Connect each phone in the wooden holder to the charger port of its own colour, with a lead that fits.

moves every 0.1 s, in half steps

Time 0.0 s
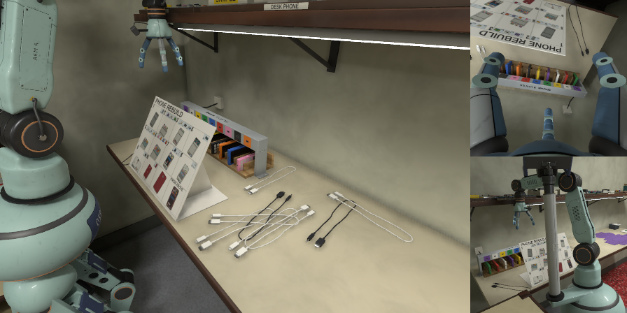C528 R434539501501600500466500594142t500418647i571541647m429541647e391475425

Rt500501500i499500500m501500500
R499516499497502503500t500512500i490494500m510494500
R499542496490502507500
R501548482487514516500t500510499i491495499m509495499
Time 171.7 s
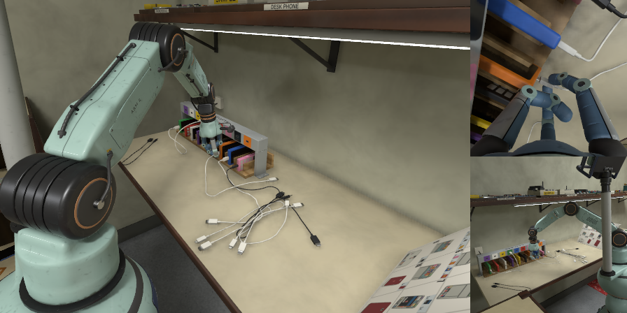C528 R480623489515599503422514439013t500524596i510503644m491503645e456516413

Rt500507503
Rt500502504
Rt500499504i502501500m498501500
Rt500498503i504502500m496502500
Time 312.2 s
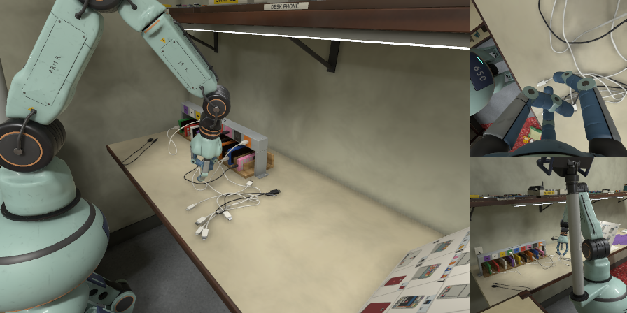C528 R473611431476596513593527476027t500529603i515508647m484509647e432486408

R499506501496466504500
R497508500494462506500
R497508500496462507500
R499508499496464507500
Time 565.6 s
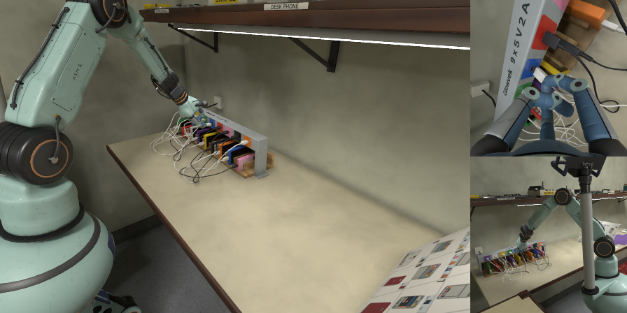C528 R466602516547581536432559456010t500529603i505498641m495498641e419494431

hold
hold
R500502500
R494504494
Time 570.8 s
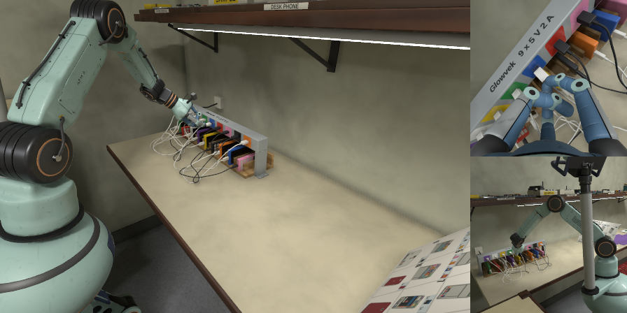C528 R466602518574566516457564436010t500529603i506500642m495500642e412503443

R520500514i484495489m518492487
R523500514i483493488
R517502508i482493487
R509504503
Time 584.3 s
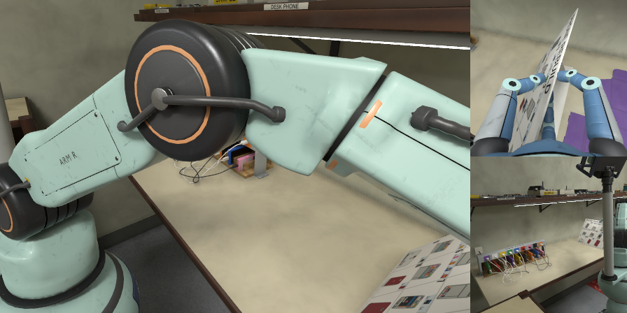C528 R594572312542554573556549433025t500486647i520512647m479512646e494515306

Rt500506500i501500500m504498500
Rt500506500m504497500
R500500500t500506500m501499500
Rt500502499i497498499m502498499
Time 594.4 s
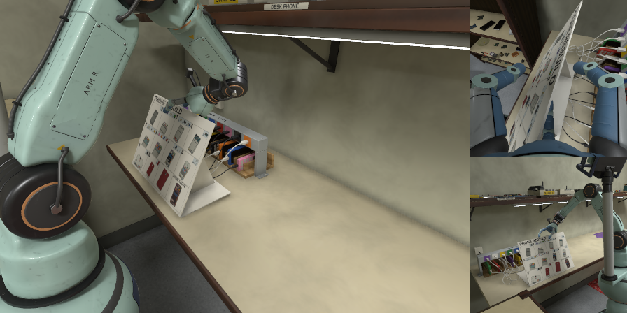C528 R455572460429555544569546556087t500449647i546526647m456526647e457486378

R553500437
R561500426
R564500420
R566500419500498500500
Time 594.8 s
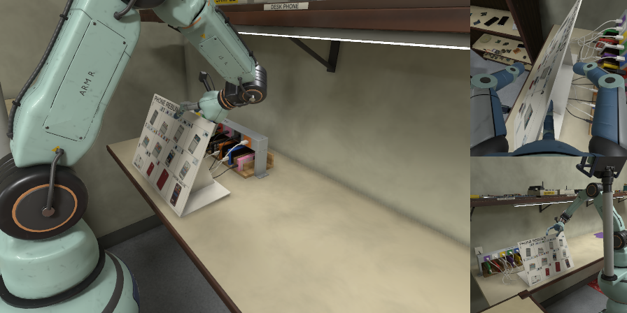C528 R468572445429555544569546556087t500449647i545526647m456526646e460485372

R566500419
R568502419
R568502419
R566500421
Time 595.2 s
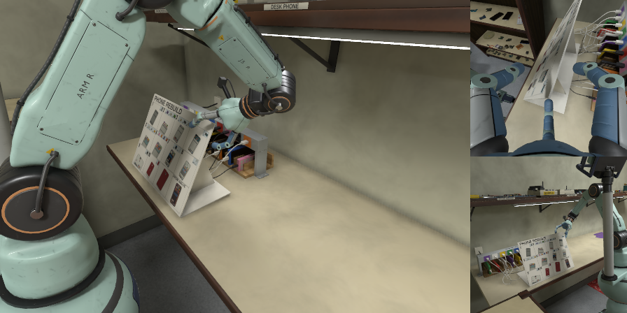C528 R482572427428554544569546556087t500449647i545526647m456526646e466486366

R559500429
R552500433
R542502426
R534502416
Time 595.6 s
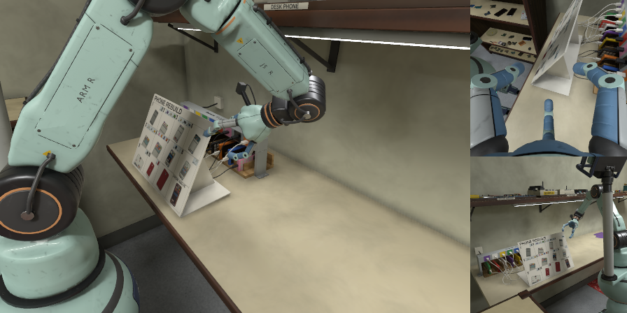C528 R493572411428554544569546556087t500449647i545526647m456526646e472488360

R532500413
R529500413
R529500416
R527500420
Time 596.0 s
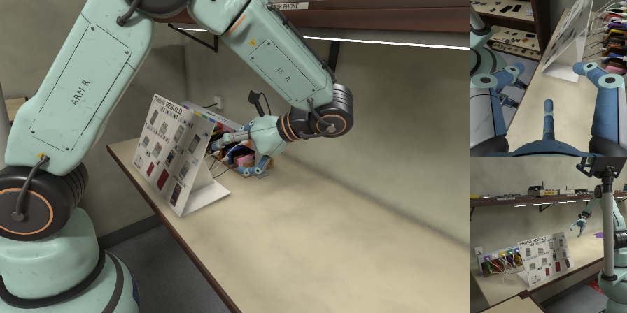C528 R499572394428554544569546556087t500449647i545526647m456526646e475488353

R522500435
R518500447500500500500
R511500466
R507500479
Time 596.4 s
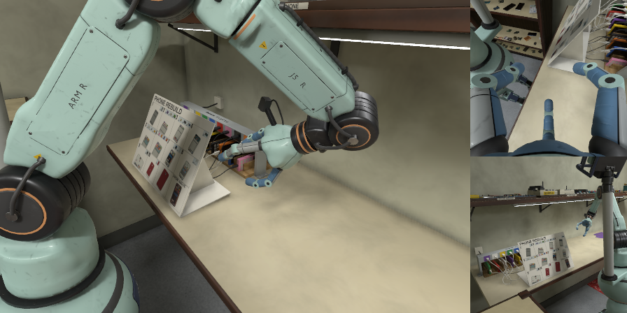C528 R504572380429554544569546556087t500449647i545526647m456526646e477489349

hold
hold
hold
hold
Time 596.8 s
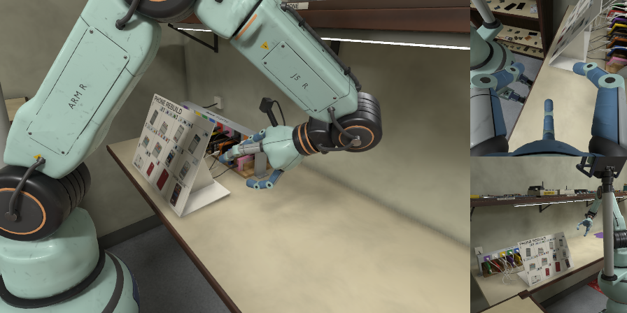C528 R504572379428554544569546556087t500449647i545526647m456526646e477489348

hold
hold
hold
hold
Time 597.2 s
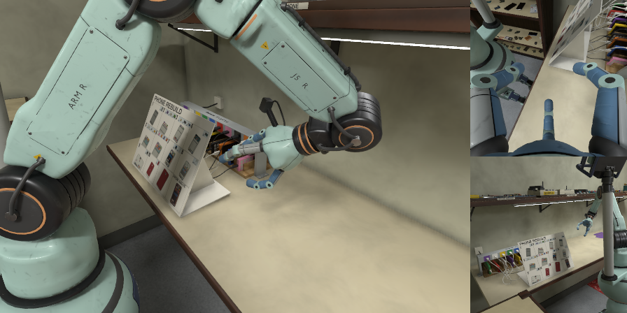C528 R504572379428555544569546556087t500449647i545526647m456526646e477489348

hold
hold
hold
hold
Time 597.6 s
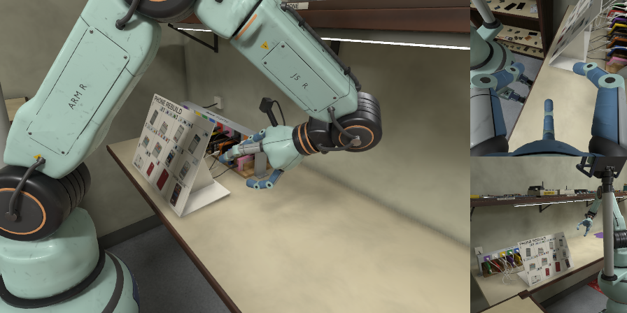C528 R504572379428555544569546556087t500449647i545526647m456526646e477489348

done
